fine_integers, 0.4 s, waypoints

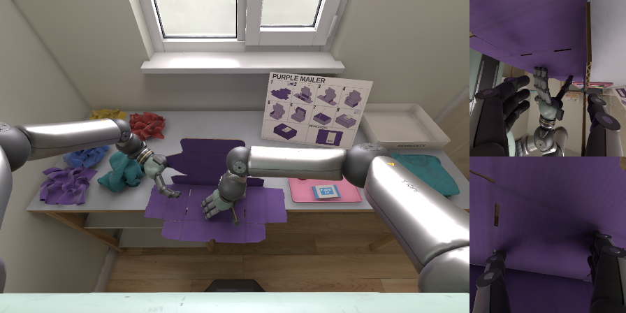R 450 41 780, 22 15 -96, -42 91 4, 126, tips 0 -78 144, 23 74 147, 0 74 146, -23 74 147. L 490 190 846, -41 -76 -51, 88 -47 -2, 94, tips 0 76 145, 23 -37 147, 0 -37 147, -23 -37 147. Base. Head 0 52. Camera 129 1 1480, 61 0 -79, 0 -100 0
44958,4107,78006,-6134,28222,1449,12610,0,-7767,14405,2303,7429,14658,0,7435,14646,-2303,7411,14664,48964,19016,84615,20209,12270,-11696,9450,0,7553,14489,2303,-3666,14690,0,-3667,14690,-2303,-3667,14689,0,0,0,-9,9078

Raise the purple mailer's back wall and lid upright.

45206,4242,77162,-6543,30619,-98,11391,0,-5967,15005,2303,5388,15170,0,7360,14675,-2303,7360,14675,49675,18059,83719,18741,13295,-11009,8388,0,6478,14724,2303,-3663,14590,0,-3664,14590,-2303,-3664,14590,2,-7,-3,-28,9059
